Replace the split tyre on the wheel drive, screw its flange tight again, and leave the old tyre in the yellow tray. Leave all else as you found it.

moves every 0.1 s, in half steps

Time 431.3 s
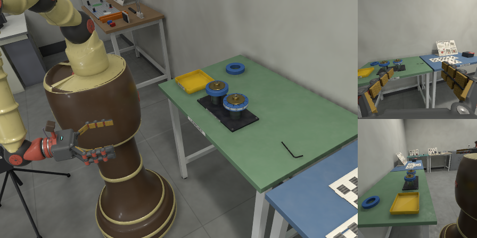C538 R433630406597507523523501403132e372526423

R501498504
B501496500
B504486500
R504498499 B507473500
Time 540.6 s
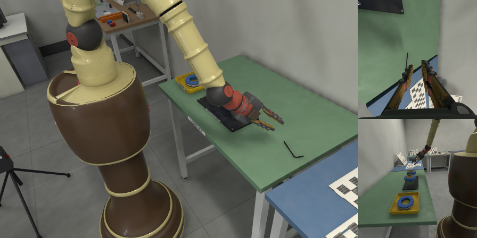C538 R565655437570569518564427526028e464525454

R445400518486506508540
R447402517486506510540
R447402517486506510540
R447404517488506508540
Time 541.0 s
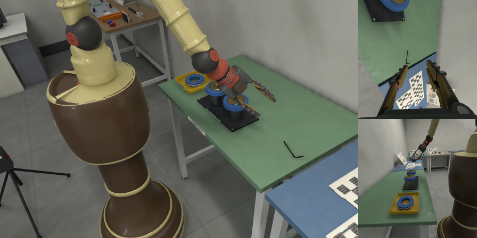C538 R556638440568573509568433529057e451506464

R456424515490504507540
R470448511493504506540
R485474504497502505540
R494490502501500502540
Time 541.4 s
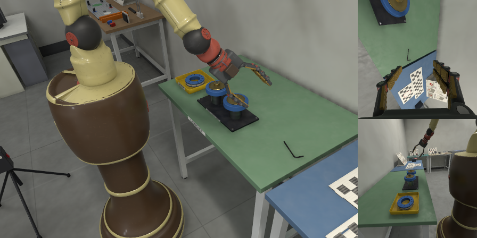C538 R550627442565576503572437530097e442496470

R498500501500500500540
R496498501500500500500
hold
hold
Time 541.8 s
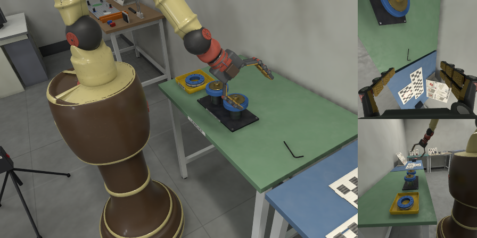C538 R550627442565576503572437530131e442495470

hold
R498498501
hold
hold
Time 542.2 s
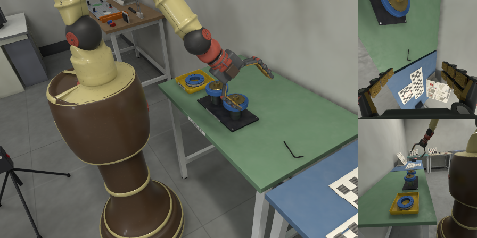C538 R550627441565576503572437530132e442495470

hold
hold
hold
hold
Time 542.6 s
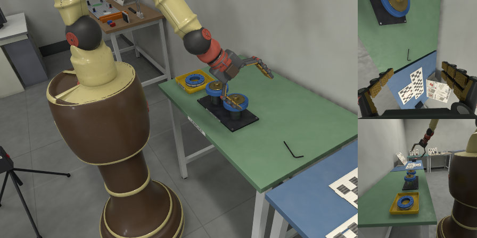C538 R550627441565576503572437530132e442495470

hold
hold
hold
hold
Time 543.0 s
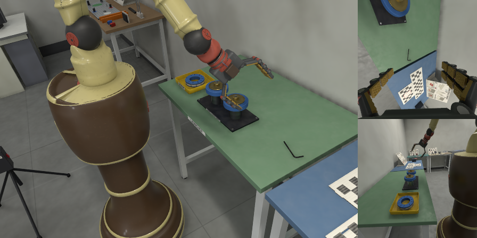C538 R550627441565576503572437530132e442495470

done
